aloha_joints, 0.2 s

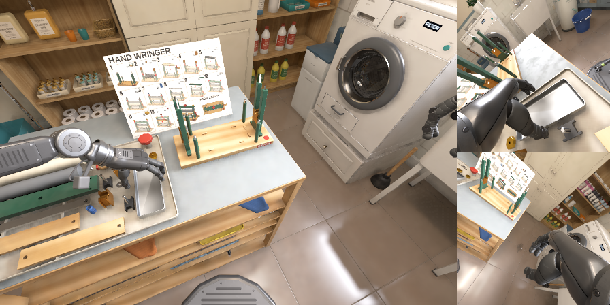R joints 95 100 -68 123 101 -75 6, 326 -396 1162, 0 0 -100, 94 34 0, 32, tips 15 23 124, 23 70 125, 6 71 126, -10 40 66, -22 39 60. L joints 83 67 -107 103 112 -39 -51, 407 258 894, 0 0 -100, -34 94 0, 87, tips 15 4 124, 24 -98 125, 6 -98 125, -10 -41 66, -21 -39 59. Torso joints 352. Base. Head 0 50. Camera 71 -1 1439, 64 0 -77, 0 -100 0
[1.451, 1.173, -1.876, 1.796, 1.961, -0.676, -0.899, 0.91, 0.015, 0.004, 0.124, 0.024, -0.098, 0.125, 0.006, -0.098, 0.125, -0.010, -0.041, 0.066, -0.021, -0.039, 0.059, 1.661, 1.741, -1.191, 2.145, 1.757, -1.316, 0.101, 0.34, 0.015, 0.023, 0.124, 0.023, 0.070, 0.125, 0.006, 0.071, 0.126, -0.010, 0.040, 0.066, -0.022, 0.039, 0.060, 0.352, 0.000, 0.000, 0.000, -0.001, 0.873]

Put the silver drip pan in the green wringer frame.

[1.422, 1.160, -1.875, 1.780, 1.966, -0.659, -0.925, 0.92, 0.014, 0.005, 0.125, 0.024, -0.097, 0.125, 0.006, -0.098, 0.125, -0.010, -0.041, 0.066, -0.021, -0.039, 0.059, 1.661, 1.741, -1.191, 2.145, 1.757, -1.317, 0.101, 0.34, 0.015, 0.023, 0.124, 0.023, 0.070, 0.125, 0.006, 0.070, 0.126, -0.010, 0.040, 0.065, -0.021, 0.039, 0.060, 0.352, 0.000, 0.000, 0.000, 0.000, 0.873]
